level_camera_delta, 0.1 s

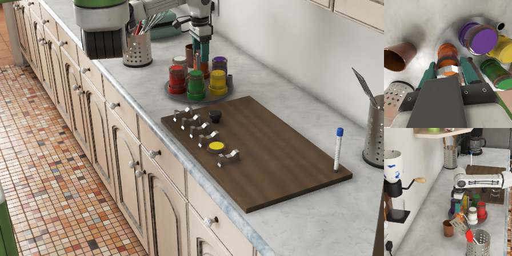R 7 827 2029, 0 100 0, 40 0 -92, 59. Base. Camera 1824, -2 49 87, 100 3 0

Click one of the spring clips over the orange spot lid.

R500500500500500500513 B500500500
